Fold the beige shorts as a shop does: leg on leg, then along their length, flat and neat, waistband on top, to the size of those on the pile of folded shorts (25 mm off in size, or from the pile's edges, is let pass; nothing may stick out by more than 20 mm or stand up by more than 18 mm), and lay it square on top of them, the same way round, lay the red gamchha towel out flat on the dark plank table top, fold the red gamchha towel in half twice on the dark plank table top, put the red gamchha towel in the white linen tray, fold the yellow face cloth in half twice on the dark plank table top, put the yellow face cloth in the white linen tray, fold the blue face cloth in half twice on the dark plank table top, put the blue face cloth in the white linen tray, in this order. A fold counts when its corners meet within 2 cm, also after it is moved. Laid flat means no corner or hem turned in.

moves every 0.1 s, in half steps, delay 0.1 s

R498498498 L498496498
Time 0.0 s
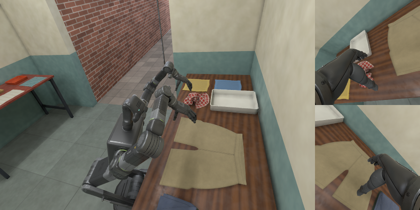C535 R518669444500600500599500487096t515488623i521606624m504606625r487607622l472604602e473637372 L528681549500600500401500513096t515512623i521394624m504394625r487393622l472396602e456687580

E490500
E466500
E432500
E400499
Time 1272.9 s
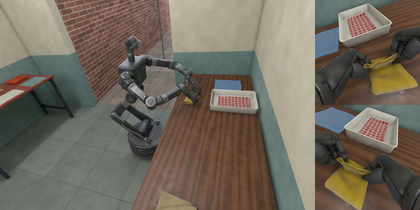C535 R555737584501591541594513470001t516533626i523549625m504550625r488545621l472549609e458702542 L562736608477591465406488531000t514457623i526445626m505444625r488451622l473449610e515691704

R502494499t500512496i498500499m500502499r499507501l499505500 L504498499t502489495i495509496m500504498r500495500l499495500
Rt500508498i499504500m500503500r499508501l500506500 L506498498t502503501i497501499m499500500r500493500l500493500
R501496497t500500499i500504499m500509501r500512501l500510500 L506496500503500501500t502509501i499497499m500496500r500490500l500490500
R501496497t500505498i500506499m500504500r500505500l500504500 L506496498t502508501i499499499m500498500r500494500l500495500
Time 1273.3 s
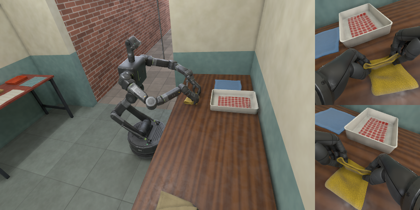C535 R556736584501591541594513470004t515534626i521552626m504554625r487552621l472555609e459701542 L563736607477591465406488531002t514460623i522442626m504443625r488445622l473443610e515691703

R504494499t500500498i500513498m500508500r500508500l501506500 L506498498t501510501i499496499m500494500r500494500l500494500
R504496501t500502499i500509498m500501500r500502500l501502500 L506498498t500505501m500497500l500497500
R506496500t500494499i500510498m500505500r500507500l500507500 L508498497t500504500i500495500m500495500r500495500l500495500
R506498500t500494501i500502501l500506500 L508496497
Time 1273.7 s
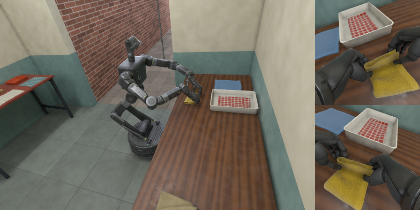C535 R557736584501591541594513470012t515535624i521564624m504560625r487560622l473561609e459701542 L565736607477591466406487530016t515470625i521438625m504438625r488438622l473436610e515690701

R508498497t500493501i500502502m500506500r500506500l500507500 L507498496t500503500i500497501m500496501r500496500l500496500
R508498497t500494500i500501501m500505500r500505500l500506500 L508496497i500498500m500497500r500497500
R508496497t500495500i500502500m500504500r500505500 L509498497t500504500i500496500m500496500r500496500l500496500
R508496497t500498500i500501500r500502500l500502500 L508498497t500502500i500498500m500498500r500498500l500498500
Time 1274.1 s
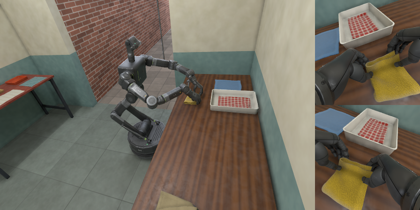C535 R559736583501591541594513470025t515527624i521567625m504567625r487567621l472570609e461700543 L567736606477591466406487530023t515473624i521434625m504433625r488433622l473431610e515690700

R508498497t500497500i500503500m500504500r500503500l500503500 L506498498t500504500i500496500m500496500r500496500l500496500
R508498497t500497500r500503500 L506496498m500498500
R506496498t500495500i500505500m500504500r500505500l500504500 L506494498t500505500i500495500m500496500r500495500l500495500
R504490499t500497500i500503500r500503500 L504492499t500502500i500498500m500498500r500498500l500498500
